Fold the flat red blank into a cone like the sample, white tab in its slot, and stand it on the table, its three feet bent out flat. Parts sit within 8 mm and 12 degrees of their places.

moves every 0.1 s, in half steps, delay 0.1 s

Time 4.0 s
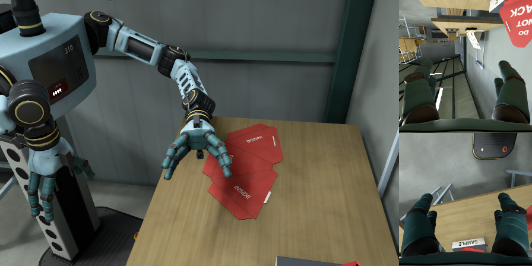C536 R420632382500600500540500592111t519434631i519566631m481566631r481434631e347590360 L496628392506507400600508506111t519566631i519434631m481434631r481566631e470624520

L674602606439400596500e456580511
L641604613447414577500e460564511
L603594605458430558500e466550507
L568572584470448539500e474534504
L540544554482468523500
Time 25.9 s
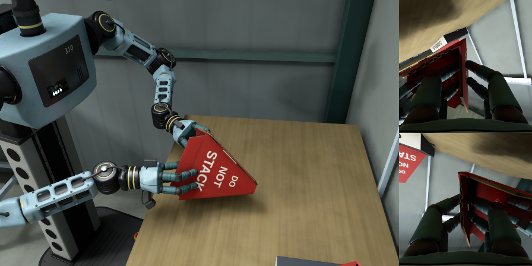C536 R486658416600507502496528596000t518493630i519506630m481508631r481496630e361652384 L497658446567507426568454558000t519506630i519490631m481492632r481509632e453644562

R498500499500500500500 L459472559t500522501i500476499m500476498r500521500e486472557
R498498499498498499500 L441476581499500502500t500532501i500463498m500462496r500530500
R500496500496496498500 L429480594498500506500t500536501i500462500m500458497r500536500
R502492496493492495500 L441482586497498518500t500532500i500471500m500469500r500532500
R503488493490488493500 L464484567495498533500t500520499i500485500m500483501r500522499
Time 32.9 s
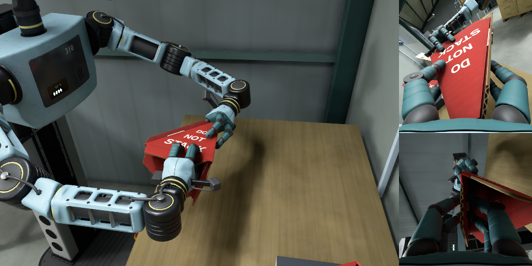C536 R486631409518513598499599487000t519493630i519506630m481507630r481495630e402620377 L494642431451514414435560547071t519545631i519458631m481459631r481546631e470629536

Li500505500m500505500
Li500505500m500505500
Li500501500m500505500
Lr500499500
Lt500499500m500505500
Rt500515492i500477486m500475484r500522487 Lt500494500i500509499m500508499r500491500
R495500502496502500500t500505498i500492496m500491496r500508496 L498498504503500499500t500484499i500523496m500522496r500476498
R493502501489506500500t500499500i500501500m500501500r500499500 L500498504506500496500t500475497i500536491m500535490r500462494
R488506502483512499500t500497500i500503500m500503500r500497500 L502496505509498493500t500474496i500538489m500537488r500461492
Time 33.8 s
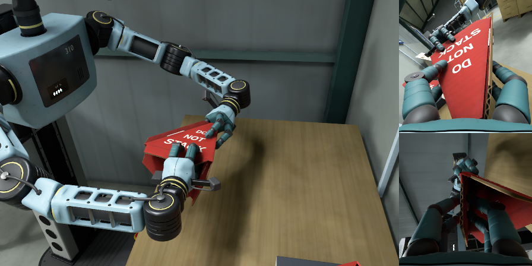C536 R486631409517514597499599486000t519493630i519507630m481508630r481494630e402620377 L494642431451515414435560547066t519544631i519462631m481463631r481545631e470629536

R484510502476518500500t500495500i500505500m500505500r500495500 L503496508514498488500t500472495i500540487m500538487r500459490
R480516502471522501500t500488500i500512500m500511500r500487500 L505494509519498486500
R480520502467526501500t500489500 L506494511522498485500
R480522502464530502500t500493500m500507500 L506494511522498484500t500473496m500538487r500460491
R479522504463532504500 L505494513522498484500
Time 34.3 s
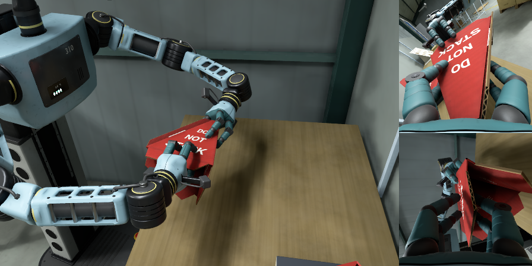C536 R484634409528529591495596471018t519482630i519517631m481517631r481483631e392620370 L495642433453527416439559553063t519542630i519463631m481465631r481543631e471625538

R481524505463532504500 L505494513522498484500e514462508
R480524507465530505500 L505496513522498484500
R484522506468528504500 L506496511522498485500
R486520507474526504500 L507496509518498488500
R489514504481518503500 L503496508513498490500
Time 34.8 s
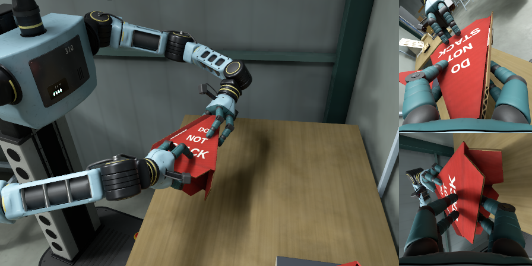C536 R481640409545551573484585450024t519480630i519520631m481520631r481480631e379616363 L497641435458544421445557561063t519542630i519463631m481465631r481543631e474618540

hold
R497502503
hold
hold
hold
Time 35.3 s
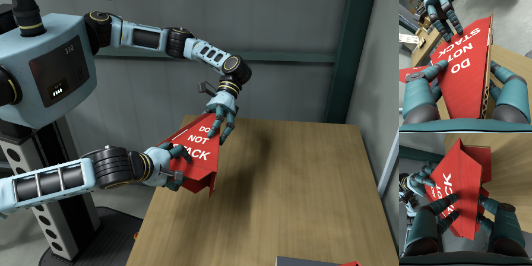C536 R480642410550557565479581445024t519480630i519520631m481520631r481480631e377614362 L498641436461550423447556564063t519542630i519463631m481465631r481543631e474616540

R497496503489502510500
R496494505476504520500
R498490506465506526500
R499488506460506526500
R500486504458506527500
R500486504456506527500t500501500i500497499m500496499r500503499
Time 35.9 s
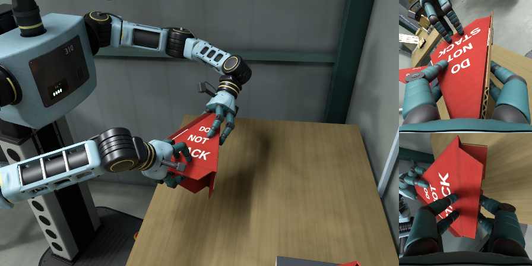C536 R480641410542574552467567433025t519480630i519521631m481521631r481479631e383608363 L498641436460550423447556564063t519542630i519463631m481465631r481543631e474616541

R498486504456508527500t500505499i500492498m500491498r500508498
R499488506456508527500t500508498i500487496m500486496r500512496e561450524
R499488506456506527500e565452530 L497498501
R501486507456506527500t500505499i500492498m500491497r500506499
R503482512456506527500t500501500i500498499m500498499r500498501
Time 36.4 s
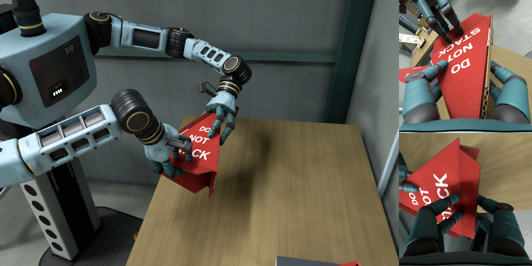C536 R479639410529592527455538419013t519484629i519514629m481514629r481489627e394599367 L498641436460550423446555564063t519542630i519463631m481465631r481543631e474616541

R504476517458506527500t500498501i500502501m500501500r500495502
R507468525464504522500t500497501i500503501m500503501r500494502
R511464531476504516500t500496502i500503501m500503501r500494502
R515466537t500496501i500502500m500502500
R519472541494500504500i500502501m500502501r500496502
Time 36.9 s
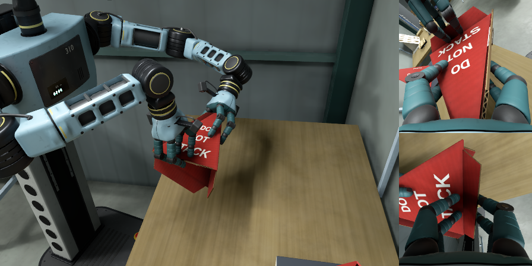C536 R481635412516599504448512415020t519482630i519519631m481518631r481484630e405593374 L498641436460549422446556563063t519542630i519462631m481465631r481543631e474616541

R520486544r500497501
R522496544
R522504540i500493498m500494498
R518508534i500491498m500492498
R511506524i500489497m500490497
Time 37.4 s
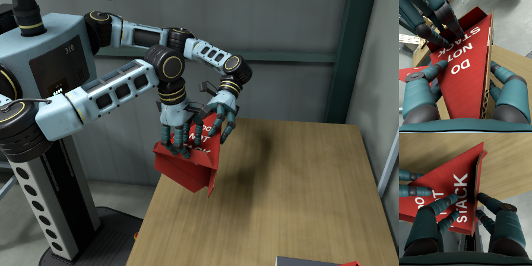C536 R485633419514599500447508415031t519480631i519528633m481527633r481480631e411590381 L498641436460549422446556563063t519542630i519462631m481465631r481543631e474616541

R503502512i500488497m500489497
R490490493506498496500i500486497m500488497
R476476474511498494500i500485496m500486497
R462456453521496487500i500485496m500487497
R448442434532496481500i500489497 L495498496498504495500
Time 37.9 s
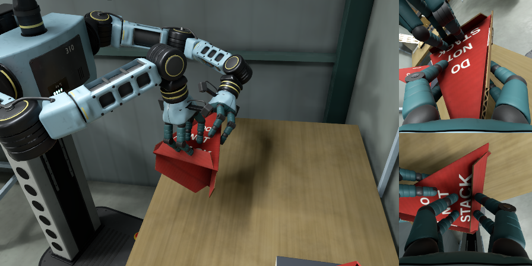C536 R485632420515599502448509415024t519480631i519521631m481520631r481480631e411591381 L498641436460550423447556564063t519542630i519462631m481465631r481543631e474616541

R437444414539494475500i500494498 L494498498483524464500
R432458401544494473500i500502501m500503501 L496498498465546430500
R432488395544492473500i500507502m500506502 L496500500451564402500e496518489
R438518397544492473500i500508503m500506502 L497500501443572390500
R455554413545492471500m500504501 L499500502441574385500e497514492
